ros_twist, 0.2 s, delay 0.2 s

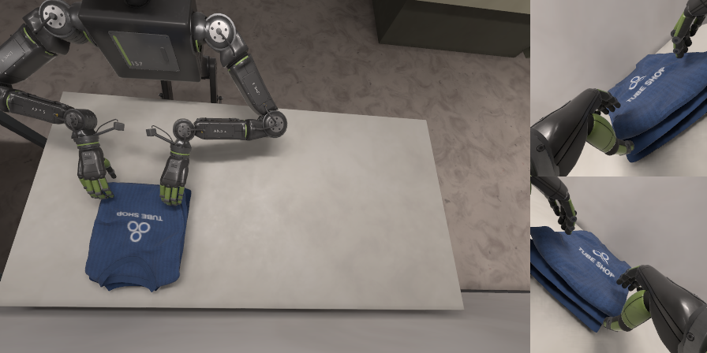R 456 -147 886, 37 8 -93, 91 18 38, 70, tips 15 5 125, 21 89 126, 4 89 125, -13 90 122, -28 91 108. L 474 59 889, 36 -8 -93, -90 22 -37, 69, tips 15 -5 125, 21 -89 125, 4 -89 125, -13 -90 122, -27 -91 109. Base. Camera 689 292 1740, -31 10 -95, 1 100 10

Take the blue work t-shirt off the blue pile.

right_twist: {linear: {x: 0.010, y: -0.004, z: -0.034}, angular: {x: 0.00, y: 0.00, z: 0.00}}
right_gripper: {position: 0.070}
right_thumb: {thumb_x: 0.000, thumb_y: 0.000, thumb_z: 0.000}
right_index: {index_x: 0.000, index_y: 0.000, index_z: 0.000}
right_middle: {middle_x: 0.000, middle_y: 0.000, middle_z: 0.000}
right_ring: {ring_x: 0.000, ring_y: 0.000, ring_z: 0.000}
right_little: {little_x: 0.000, little_y: 0.000, little_z: 0.000}
left_twist: {linear: {x: 0.009, y: -0.001, z: -0.037}, angular: {x: 0.00, y: 0.00, z: 0.00}}
left_gripper: {position: 0.070}
left_thumb: {thumb_x: 0.000, thumb_y: 0.000, thumb_z: 0.000}
left_index: {index_x: 0.000, index_y: 0.000, index_z: 0.000}
left_middle: {middle_x: 0.000, middle_y: 0.000, middle_z: 0.000}
left_ring: {ring_x: 0.000, ring_y: 0.000, ring_z: 0.000}
left_little: {little_x: 0.000, little_y: 0.000, little_z: 0.000}
cmd_vel: {linear: {x: 0.000, y: 0.000}, angular: {z: 0.00}}
